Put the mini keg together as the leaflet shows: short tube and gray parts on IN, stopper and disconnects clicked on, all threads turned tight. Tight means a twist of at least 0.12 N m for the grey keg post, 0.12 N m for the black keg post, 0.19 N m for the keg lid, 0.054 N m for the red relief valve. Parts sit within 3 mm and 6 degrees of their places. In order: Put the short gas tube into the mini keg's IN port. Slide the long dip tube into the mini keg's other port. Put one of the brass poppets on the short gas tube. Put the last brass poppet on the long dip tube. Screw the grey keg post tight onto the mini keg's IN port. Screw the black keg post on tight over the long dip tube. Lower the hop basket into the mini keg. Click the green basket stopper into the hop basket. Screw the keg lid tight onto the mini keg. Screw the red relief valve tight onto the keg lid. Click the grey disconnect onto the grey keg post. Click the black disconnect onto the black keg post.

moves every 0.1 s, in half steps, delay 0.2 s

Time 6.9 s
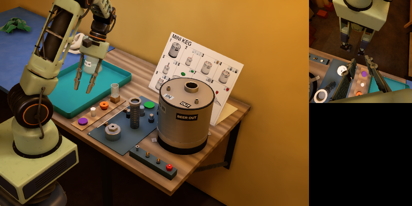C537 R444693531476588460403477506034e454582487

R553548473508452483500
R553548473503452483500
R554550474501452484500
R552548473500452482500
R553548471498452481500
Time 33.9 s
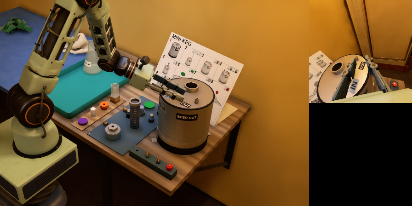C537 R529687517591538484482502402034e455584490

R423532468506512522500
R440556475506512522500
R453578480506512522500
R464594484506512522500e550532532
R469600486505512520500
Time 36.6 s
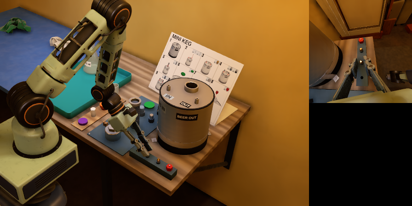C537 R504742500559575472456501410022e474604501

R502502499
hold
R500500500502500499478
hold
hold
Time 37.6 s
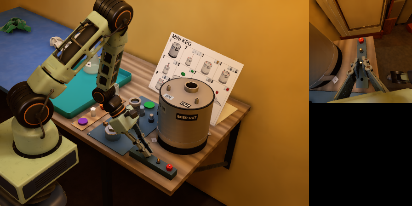C537 R505743500560575473456502410010e475605501

R500494500
R500486500
R500472504
R502456508499498503500
R505438515499496503500
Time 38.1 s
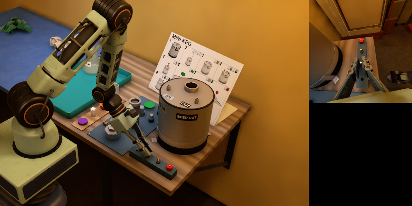C537 R505741500560575473457502410010e474604500

R507422525500496500500
R509410533500494500500
R513406536500492500500
R513404538500492500500
R513404538499492498500
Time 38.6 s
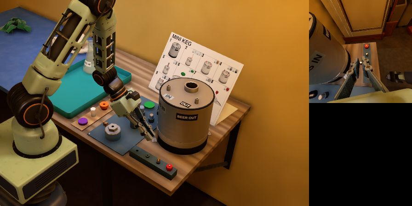C537 R506723505560576475460501408010e462588491

R513404541499492498500
R514404540500492500500
R516410543498492501500
R518422551497492499500
R522446565499492498500e507502501
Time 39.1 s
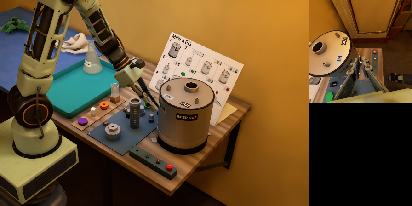C537 R510696516562576480467501406010e444576478

R524466575499492498500
R527486576499492498500
R523496573500492500500
R516500552500494500500
R510500531
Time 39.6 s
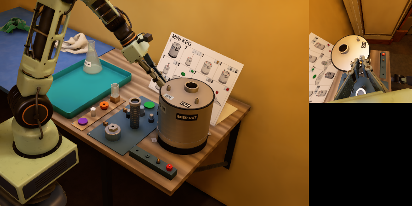C537 R515682534563576483474500403010e447577480

R504500514
R502500504
hold
hold
hold
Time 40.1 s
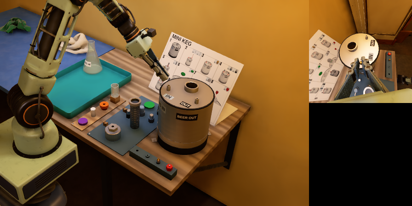C537 R518682542563576484476500403010e451580484

R504502498
R507504497502500499500
R515508495
R520510495
R520512495
R514510496
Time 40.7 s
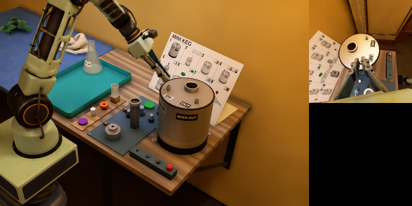C537 R520683541564576485476501403010e451580484

R507510497501500497500
R504512498
R500510500500498500500
R498508501
R500506500
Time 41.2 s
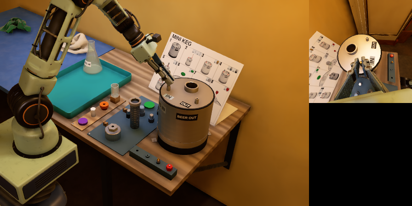C537 R523686540565575485476501403010e453581485

R500504500
hold
hold
R500502500500500500522
hold
hold
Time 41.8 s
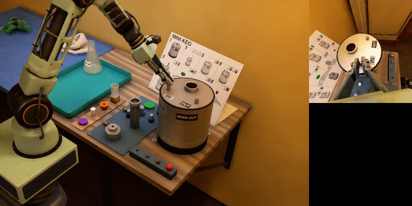C537 R523687540564575486477501403010e454582485

hold
hold
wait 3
R496494500
R491486500
R479478497500502500500
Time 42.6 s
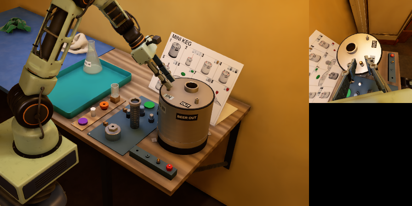C537 R523688540564575486477501403032e454582485

R465474492
R449476480500504500500
R435482465501508502500
R424490452499510503500
R423500444498512501500
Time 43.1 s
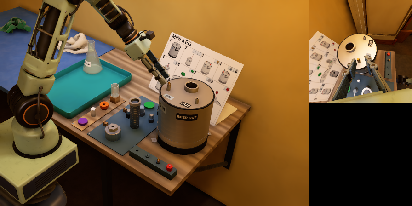C537 R515682538564575485475502403032e447578482

R435516442498512501500
R454534444498512501500
R480556448499512503500
R501572451499512503500
R515582453498512501500e558524530
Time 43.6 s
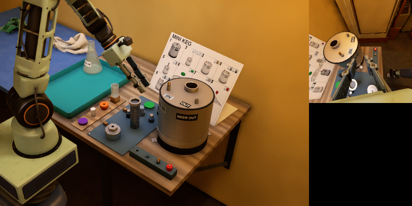C537 R497685523562575479466501406032e436573476

R521588455498512501500
R523592451500512500500
R522588452500510500500
R521586455500510500500
R522586454500510500500
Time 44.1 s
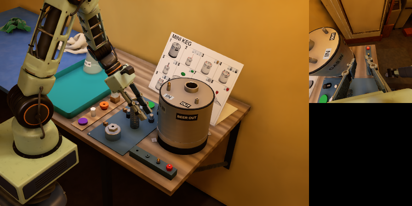C537 R501707510559575471455500410032e451580485

R521578459500510500500
R517566465499508498500
R510544475499504498500e540536514
R507526486500502500500e526522503
R504512494
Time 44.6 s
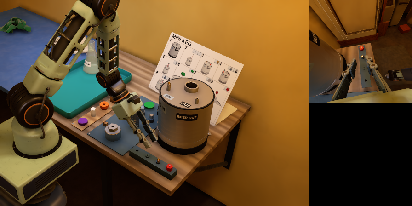C537 R507730499556575465447500415032e467594495

hold
hold
hold
R503502496500500500492
R506508495500500500490
R512516492
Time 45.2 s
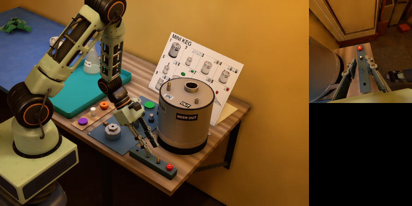C537 R508733497556575465446500416032e471597496

R517522490502500499500
R518524487
R518524487502500499500
R517522490
R514518491
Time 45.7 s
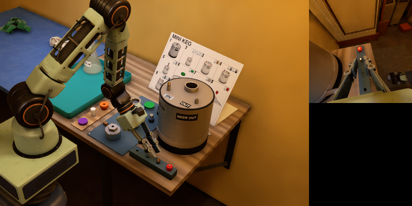C537 R512738494556575465446501416022e474601496

R510512493
R506508495
hold
hold
R501500502500500500478
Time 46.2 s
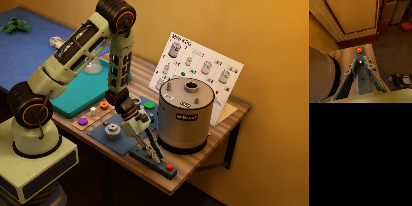C537 R515742492556575466446502416022e478604496

hold
hold
hold
hold
hold
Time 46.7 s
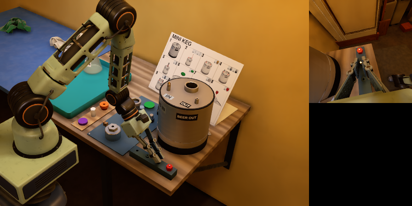C537 R515742492556575466446502416010e478605496

hold
hold
R500494500
R500488500
R501474502500498500500
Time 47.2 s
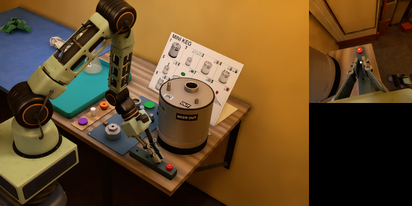C537 R515742492556575466446502416009e478605496

R504458505
R510440511500494500500
R515424517501490502500
R521414521501488502500
R525408524500486500500
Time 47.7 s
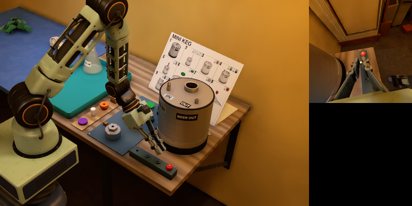C537 R517731494558575468450502414009e472596492

R526404527500484500500
R526404527498484501500
R528406527497484499500
R529406528499484498500
R530410530500484500500
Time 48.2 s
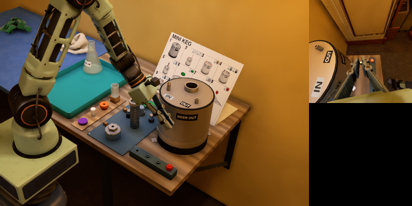C537 R523705501561576476462501407009e454580479

R534420535500484500500
R546444545499484498500
R554462554499484498500
R555482556499486498500e537514509
R551492551498488496500
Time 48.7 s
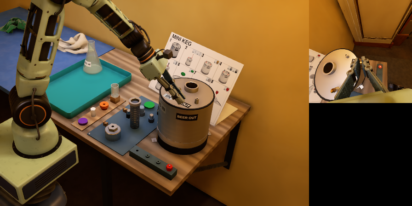C537 R533684511564575485476501403009e443574472

R537498536499492498500
R520500524501494497500
R509500509
hold
hold
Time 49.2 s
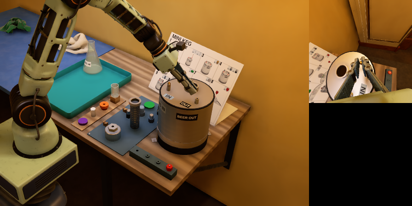C537 R543683521566574490484500401009e452578475

R500500500
hold
R502500499
R506502499
R513504498
R519508498
R520510495501498502500
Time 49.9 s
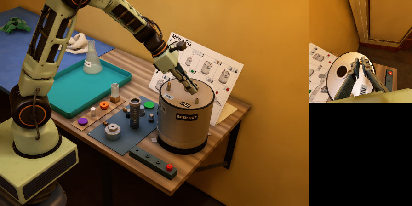C537 R544683521566574490484500401009e452578475

R516510497
R511510499
R504510500
R500510500
R499508498
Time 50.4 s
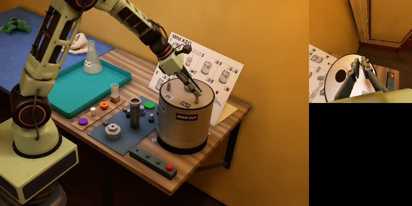C537 R548685521566575491485501401009e455580476

R500508500
hold
R500502500
hold
hold
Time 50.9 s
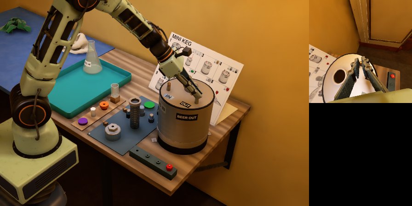C537 R548687521566575491485501401009e456580476

R500502500500502500522
hold
hold
R500500500
hold
hold
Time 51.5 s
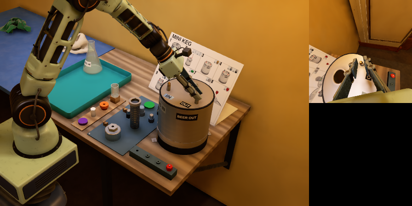C537 R548688521566575490484501401028e457581477

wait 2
R496494502
R492486502500500500506
R480478505504504503500
R467474509511510504512
R449476518519522507500
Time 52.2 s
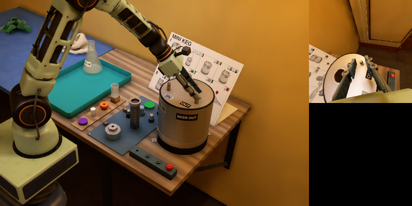C537 R547686521566575490484501401032e455580476

R435482526527532510500
R425490533533544513500
R420498536537552518500
R416502538537556518500
R418502537535558519500
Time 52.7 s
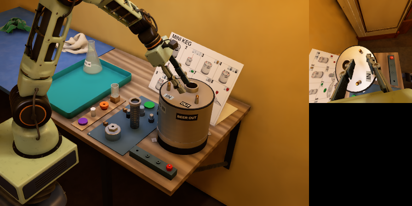C537 R533681526558581491460518410044e447576474

R417500539534558520500
R419502538531560519500
R426506540527562520500
R440512542525560519500
R467524547520562519500e536516525
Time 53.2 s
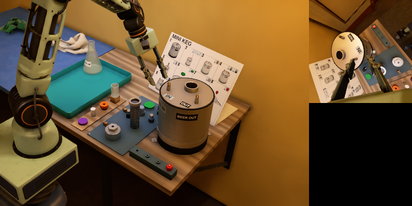C537 R509681537539592494417532454044e442575475

R491534551518564520500e556528535
R515546555517564521500
R528554555514562520500
R530558550512552516500
R525560539509542514500
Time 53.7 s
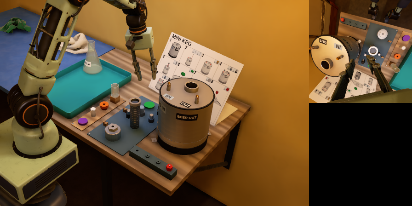C537 R502688550517598495403518516044e453581484

R516562524506528508500
R509566514504514503500
R503568505
R501570502
R502568499500500500500
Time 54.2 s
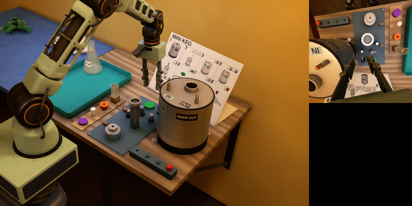C537 R508705559505600497413505549044e466593495

R501566497
R499568498
R498568501
R500560500
R500550500
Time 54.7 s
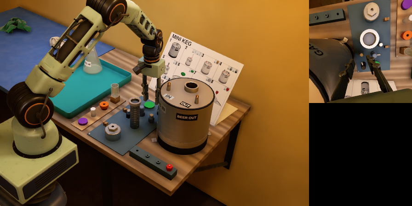C537 R508725559504600497413505550044e471601501

R499534498
R500522500
hold
R500502500
hold
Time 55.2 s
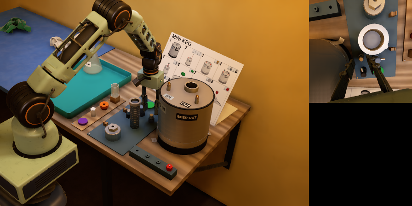C537 R508737559504600497413505550044e474607505

hold
R501504502500500500492
R502512504500500500490
R501522506
R501530506499502498500e511520508
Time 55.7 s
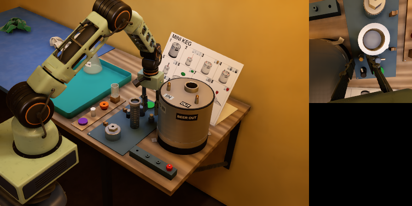C537 R508737559505600497413505550044e474608505

R503534505e511522510
R504534503e508522512
R503530501
R500526500
R502518499
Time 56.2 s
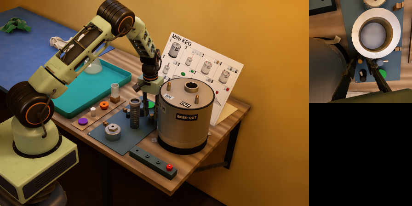C537 R509745561505600497414506550034e477613508

R502510499
R500504500
hold
hold
R500500500500500500474
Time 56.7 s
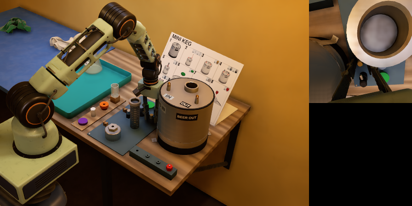C537 R509750561505600497414506550034e477616509

hold
hold
hold
hold
hold
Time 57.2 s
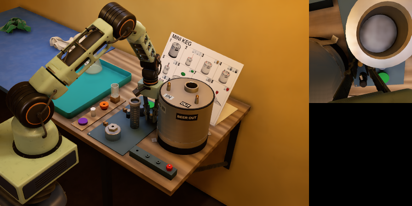C537 R509750561505600497414506550022e477616509

hold
hold
R500494500
R500486500
R500474500
R500464500
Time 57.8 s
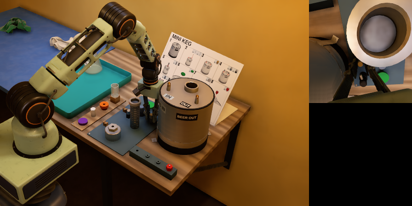C537 R509749561505600497414506550022e477616509

R500454500
R499448498
R500442500501496502500
R500438500501490502500
R502430499498476501500
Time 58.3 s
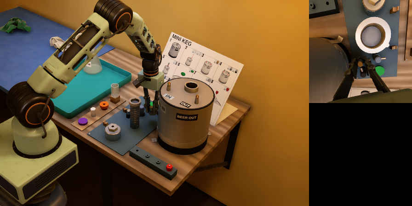C537 R509737560505600497414506550022e475609506

R502420499498460501500
R502408499497442504500
R502398499498428505500
R502394499498422505500
R502394499497418504500
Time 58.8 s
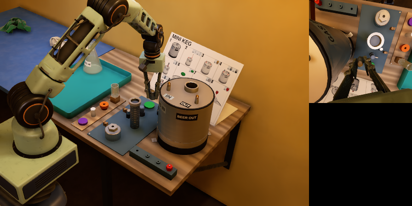C537 R509715560505600498401505514022e472599497

R504394498497418504500
R504398494497420504500
R513414481497418504500e506490462
R526434466499418503500
R543462446500420504500
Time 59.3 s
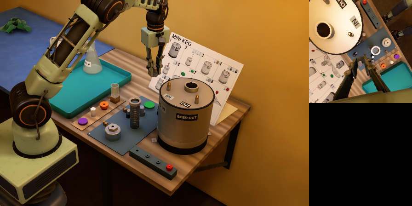C537 R510686559503600499419502442022e470592486

R551484434500422504500
R550502437499432503500
R541510447500448500500
R524512467500468500500
R510510484500484500500
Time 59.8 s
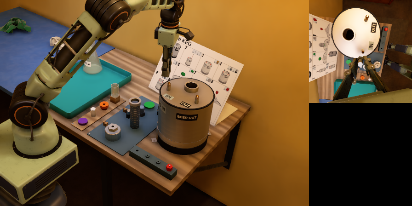C537 R522679544500600500476500403022e475591472

R505504496
R502500499499498498500
hold
hold
R500502500
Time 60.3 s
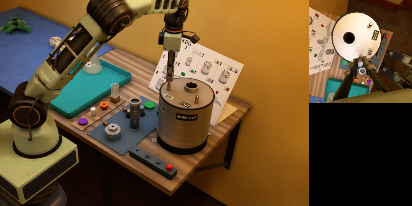C537 R524681540501600500487500401022e476592469

R497504499501500502500
R497506499503500501500
R497506499504500500500
R497508499
R499510498
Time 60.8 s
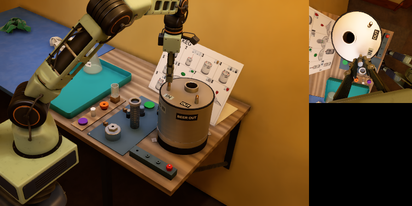C537 R524682540500600501487501401022e476592468

R499510498
R500510500
R500510500
R500510500
R500510500
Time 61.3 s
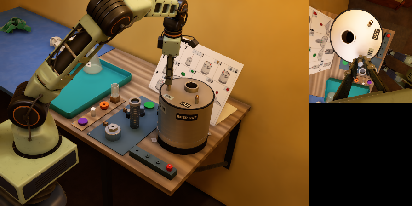C537 R523684540500600502487502401022e477592468

R500510500
R500508500
R500508500
R500508500
R500508500
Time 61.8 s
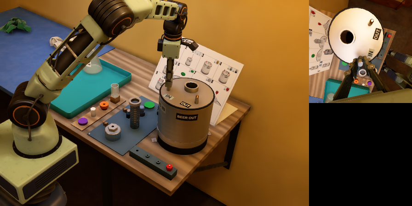C537 R523687540500600502487502401022e477593468

R498506501500492500500
R498504501500476500500
R500504500501466502500
R500506500501462502500
R502508499500462500500e516514488
